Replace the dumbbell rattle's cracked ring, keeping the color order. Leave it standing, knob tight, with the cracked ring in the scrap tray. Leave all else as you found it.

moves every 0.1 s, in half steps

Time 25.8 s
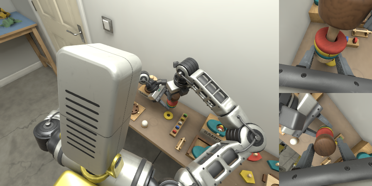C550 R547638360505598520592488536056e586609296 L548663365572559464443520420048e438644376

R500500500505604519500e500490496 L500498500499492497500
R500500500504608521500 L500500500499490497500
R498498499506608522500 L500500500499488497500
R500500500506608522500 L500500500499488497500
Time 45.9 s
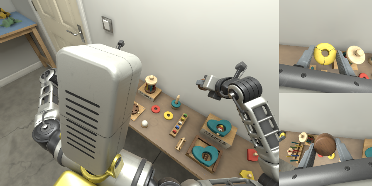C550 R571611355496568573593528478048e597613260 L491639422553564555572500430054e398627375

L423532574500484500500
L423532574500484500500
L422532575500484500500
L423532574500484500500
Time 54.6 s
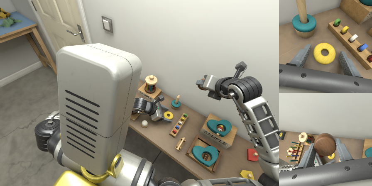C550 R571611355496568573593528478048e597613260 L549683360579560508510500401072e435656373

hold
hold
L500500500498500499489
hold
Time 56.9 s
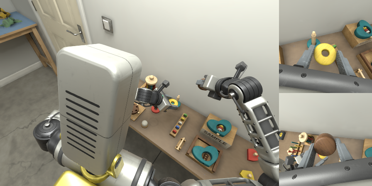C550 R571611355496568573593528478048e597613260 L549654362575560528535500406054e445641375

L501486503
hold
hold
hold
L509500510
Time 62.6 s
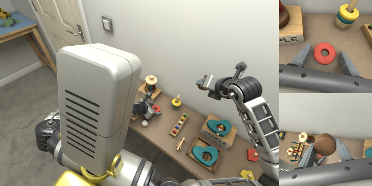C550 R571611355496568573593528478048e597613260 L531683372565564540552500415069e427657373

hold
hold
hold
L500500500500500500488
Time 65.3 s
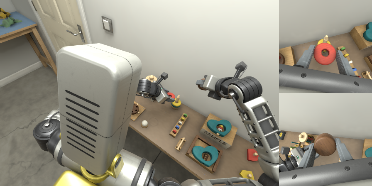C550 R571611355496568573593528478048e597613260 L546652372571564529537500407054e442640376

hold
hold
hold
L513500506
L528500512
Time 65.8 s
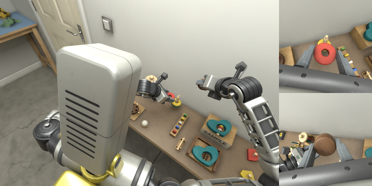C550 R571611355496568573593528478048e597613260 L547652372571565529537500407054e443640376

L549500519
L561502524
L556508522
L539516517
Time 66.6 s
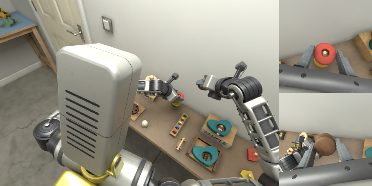C550 R571611355496568573593528478048e597613260 L561659378571564529537500407054e453641372

L500544500
L499548502
L500540500
L500528500
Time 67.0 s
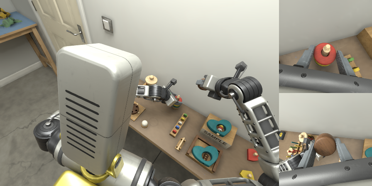C550 R571611355496568573593528478048e597613260 L561667378571564529537500407054e452646371

L500514500500502500500
L500504500500502500520
hold
hold
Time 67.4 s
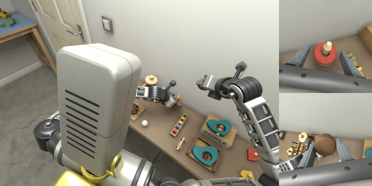C550 R571611355496568573593528478048e597613260 L561670378571564528537500407074e452647371

hold
L500498500
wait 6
L500498500
hold
hold
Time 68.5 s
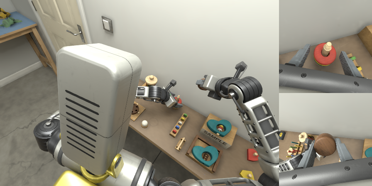C550 R571611355496568573593528478048e597613260 L561670378571564528537500407074e452647371

hold
L500508500502502496500e492500503
L500518500503504493500
L500530500503508488500
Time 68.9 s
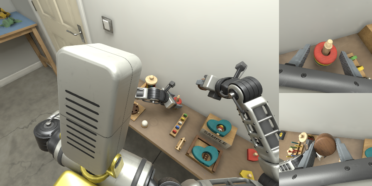C550 R571611355496568573593528478048e597613260 L561672378574561527535500406074e450648371

L500540500504512485497
L499542502506512487500
L498540499504508491500
L498532499501504494500
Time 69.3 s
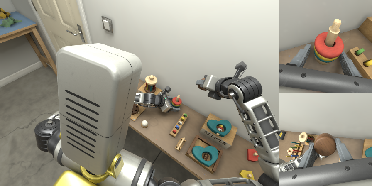C550 R571611355496568573593528478048e597613260 L561681378581554523528500404071e445655370

L498522499
L500510500501500498500
hold
hold
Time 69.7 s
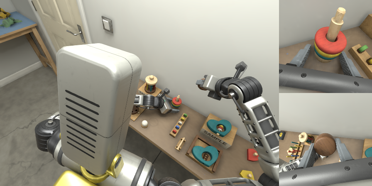C550 R571611355496568573593528478048e597613260 L561683378582553523527500404071e444658370

L500498500500500500485
hold
hold
hold
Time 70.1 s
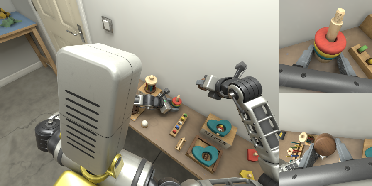C550 R571611355496568573593528478048e597613260 L561683378582553523527500404056e444657370

L499500502500500500474
hold
hold
L500500500
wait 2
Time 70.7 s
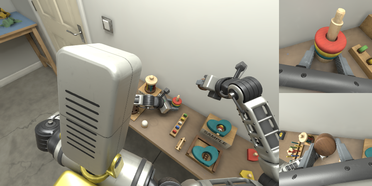C550 R571611355496568573593528478048e597613260 L561683378582553523527500404048e444657370

R491502492499498497500 L500492500
R478504480495492496500 L498480499
R460506461491484492500 L490464493502506501500
R444508448488478488500 L476458485504512502500
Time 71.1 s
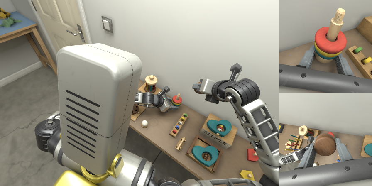C550 R564612349494572569596523485048e597613259 L559678377582553521525501403048e443655371

R429510441485474485500 L458466476506520502500
R422512443483472484500 L445482470505526504500
R419514455483472484500 L440492468507530505500
R416514468483472484500 L440492468507530503500e436468518
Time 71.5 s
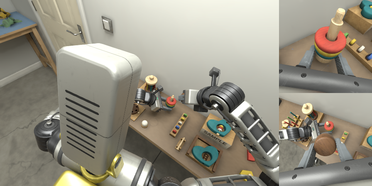C550 R548615338490581558599510503048e597610261 L548674370583555508505506400048e432650375

R410516486483470484500 L439492474507530503500
R408518502483470484500 L438494482507530505500
R412518517483472484500e466458590 L437494490507530505500
R418516530483472484500e456458592 L437492499507530503500
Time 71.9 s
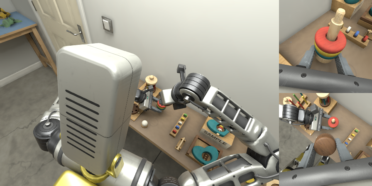C550 R528619339490589545597499524048e591602279 L534672367582557492483511402048e419643378

R425514542483470484500e449468593 L438492508507530503500
R437514556485470485500e442476590 L439496515507530505500
R449514567485472485500 L439494522507530505500
R461512577485472485500 L440492524507530505500
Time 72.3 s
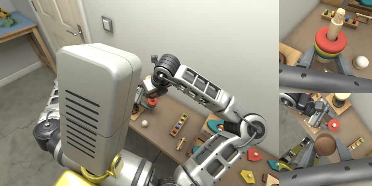C550 R515622352492595530589492546048e579596299 L520671371577560478462515409048e407639377

R468510580487474486500 L445494522506528502500
R475508574488476486500 L455496520506522502500
R485506555491482490500 L468496514504516502500
R492502534496490494500 L481496509502510501500
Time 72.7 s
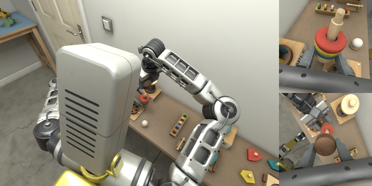C550 R510623366497598521579490560048e566595312 L511669375572562469448518416048e402640375

R497500516499496497500
hold
hold
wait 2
L498498499
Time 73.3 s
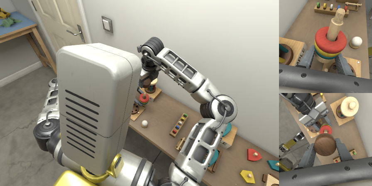C550 R510623368497598521579489561048e564595313 L511670375571562468447518417048e402640375

hold
hold
hold
R501508498500498500500
R501522498
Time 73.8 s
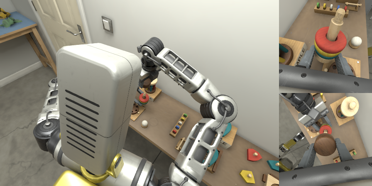C550 R510624367497598521579489561048e564595313 L511669375572562468447518417048e401640375

R504540502499494497500
R505554504500492496500
R505556504499494497500
R503552503498496499500
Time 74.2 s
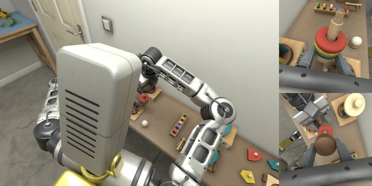C550 R511633368499598520576488564048e567601314 L511669375572562468448518417048e401640375

R501544507
R499534506
R500524504 L500500500
R499516502
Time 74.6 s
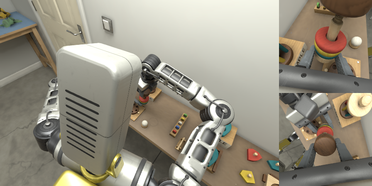C550 R511642369498598520575488565048e568605315 L511669375572562468448518417048e401640375

R499512502
R499510502
R499506502
R500502500
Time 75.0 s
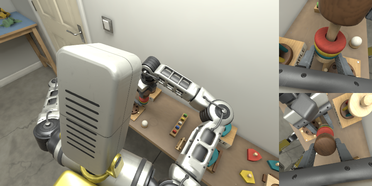C550 R511644370498598520575488565048e568606315 L511670375571562468448517417048e402640375

hold
hold
R498502499499544508500e499490497 L500498500501498498500
R496502498499590517500 L500498500501494498500
R496502498498606521500 L500498500501492498500
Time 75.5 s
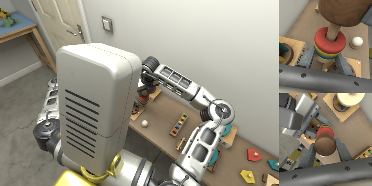C550 R510644369499598520596496528048e568604315 L511670375573562470450519415048e401640375

R497502501497608523500 L500498500501490498500
R497502501498608521500 L500498500499488497500
R497500501498608521500 L500498500499488497500
R497502503498610521500e495484496 L499498502501486498500
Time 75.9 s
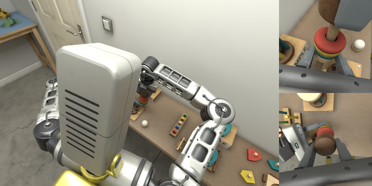C550 R510644370498598520586512450048e567603315 L511670375576560477458519411048e398640374

R497502503498610521500 L499498502501486498500
R499500502498608521500 L500498500501486498500
R499500502498608521500 L500498500502484496500
R501502503498610521500 L499498502502484496500
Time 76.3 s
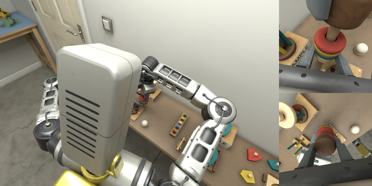C550 R510644370498598520519520404048e566600314 L511670375580559486469520407048e396639374

R500500504498610521500 L499498502502484496500
R501500503498608521500 L499498502502482496500
R501502503496608520500 L498498499502482496500
R501502503495608522500e493482495 L498498499502484496500
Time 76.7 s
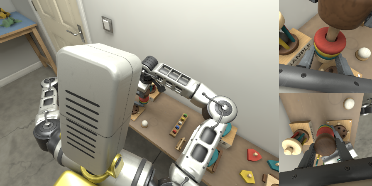C550 R510644371498598521449517416048e566598313 L511670375582557495480520404048e394638373

R504500502497608523500 L500498500502484494500
R504500502497608523500 L500498500502484494500e493500497
R504502502497608523500 L500498500502484496500
R504502502497610523500 L500498500503484497500
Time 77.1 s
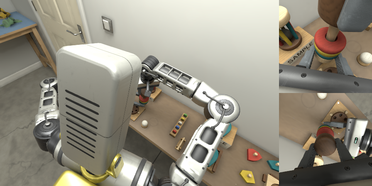C550 R510644371498598520402502480048e565594312 L511670376583555506493521402048e393639372

R503502499498610521500 L500498500502484496500
R503502499498608521500 L501498498502486496500
R503502499498608521500 L500496500502486496500
R503502499497608523500 L500496500502488496500
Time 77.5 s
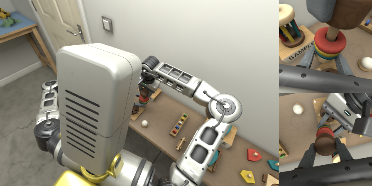C550 R511645371498598520426485566048e565591310 L511670375583553517506521402048e393642372

R501502498497608523500 L500498500502488496500
R501502498498608521500e489476489 L500498500502488496500
R500502496498608521500 L500498500502490496500
R500502496497608523500 L500496500502492496500e504504500
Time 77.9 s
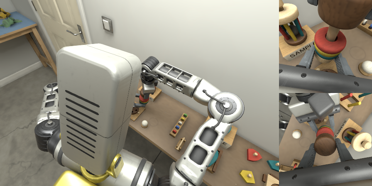C550 R511645370499598521500479598048e563586308 L511670376583551524514521403048e394646371

R499504497498600521500 L500496500501492498500
R499502497496564514500
hold
L499498502
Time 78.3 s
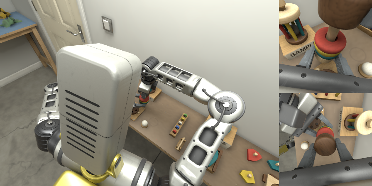C550 R511645370499598520538482591048e562584307 L511669375582551526517521404048e395646371

hold
R498504499500500500510
R498504499500500500508
R500500500499490497500
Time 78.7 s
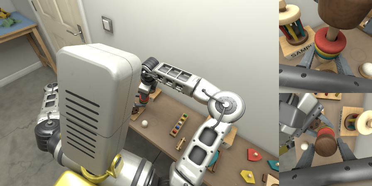C550 R511645370499598520538482591056e562584307 L511669376582550526517522404048e394646371

R498498499499452491500 L498502499500502500500
R497498501501414483500 L498502499499506502500
R497500501502396479500 L500502500499508502500
R497500501503392477500 L501500498499510502500
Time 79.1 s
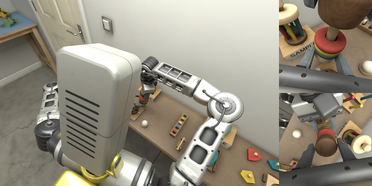C550 R511645370498598520474480595056e563587308 L511670376583551522513522403048e394645371

R499500502503392477500 L501500498501512503500
R500498500502392479500 L500500500501512503500
R500498500502392479500e505512504 L500500500498514504500
R500500500503392477500 L498498499498514504500
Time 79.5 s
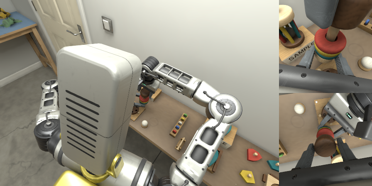C550 R511645370498598520411489545056e565591310 L511669375583553514502522402048e393641372

R500500500503392477500 L498500499501514503500
R500500500501392477500 L500500500501516503500
R500498500503392477500 L500500500498516504500
R498500499502392479500 L500498500498516504500
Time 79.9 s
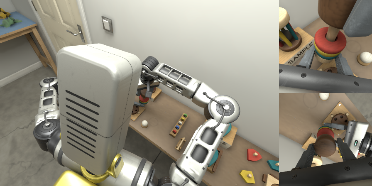C550 R510645370499598520403504475056e566595312 L511669375583555505492521403048e393638372

R500500500502392479500 L500500500500516504500e507480505
R500500500501392477500 L501498498501518503500
R500498500501392477500 L499500497499518502500
R500500500502392479500e501508503 L498500499498516504500
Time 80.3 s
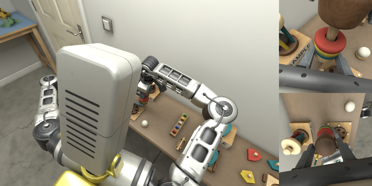C550 R510644370499598520453517413056e566598313 L511670375582557494479521405048e394635373

R500500500502392479500 L500500500500516504500
R501498498503392477500 L500500500500518504500
R500500500503392477500 L500500500498516504500
R500500500501392478500 L500498500499516502500
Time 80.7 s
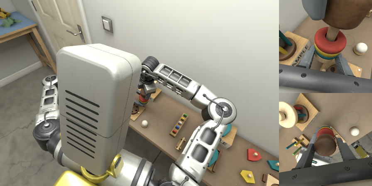C550 R510644370499598521534520408056e567600314 L511669375579560484467520408048e396636374

R500498500501392478500 L500500500501516503500
R500500500503392477500 L500500500501514503500
R500500500503390477500 L501500498499512502500
R500500500501392477500e499502502 L499498497499512502500e511496505
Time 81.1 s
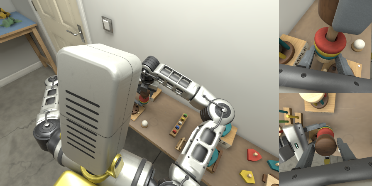C550 R511644370499598520596507473056e567603315 L511670375575561475455519413048e399637375

R500500500501392478500 L498498499499512502500
R500498500502392479500 L500498500499510502500
R500500500502392479500 L500500500499510502500
R500500500502398479500 L500500500499508502500
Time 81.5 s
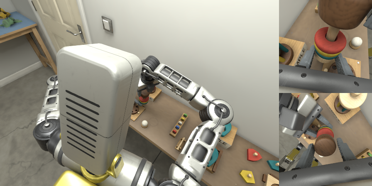C550 R510644370498598520586491550056e567605315 L511669375572562469448518417048e401637376

R500500500502436486500
hold
hold
R500500500500500500474
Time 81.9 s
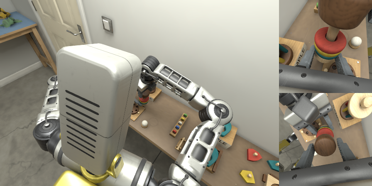C550 R510644370499598520575488565056e567605316 L511669375571562468447518417048e401637376

hold
hold
hold
R500500500499508502500
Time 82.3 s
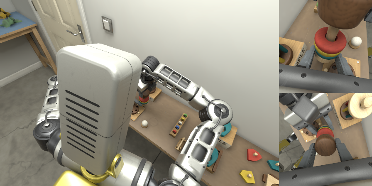C550 R510644370499598520574488566048e567605316 L511669375571562468447518417048e401637376

R500500500498546510500 L500498500501498498500
R500500500499586517500 L500498500501494498500
R500500500498604521500e500486496 L500498500501490498500
R500500500497608523500 L500500500501490498500
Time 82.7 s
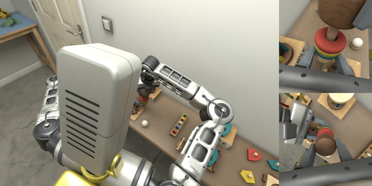C550 R510644370498598520598498518048e567604315 L511669375573561471451518415048e400637375

R500500500499608522500 L499500502501490498500
R500500500499608522500 L499500502501488498500
R500500500498610521500 L500500500501486498500
R500500500498610521500 L500500500499484497500
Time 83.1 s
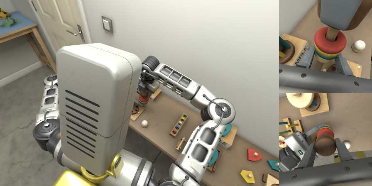C550 R510644370498598520573515433048e567602314 L511669375577560479460520410048e398636375

R500500500498608521500 L499500502501484498500
R500500500498608521500e499484493 L499498502501484498500
R501500498498608521500 L500500500501484498500
R500500500498608521500 L499500502502484496500
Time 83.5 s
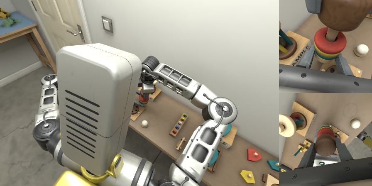C550 R510644370498598520509520402048e567600313 L511669375580559488471520407048e395634374

R500500500498608521500 L499500502502484496500
R500500500498610521500 L500500500500484496500
R499500497497610523500 L498500499502482496500e494492498
R500500500497608523500 L498498499502482496500
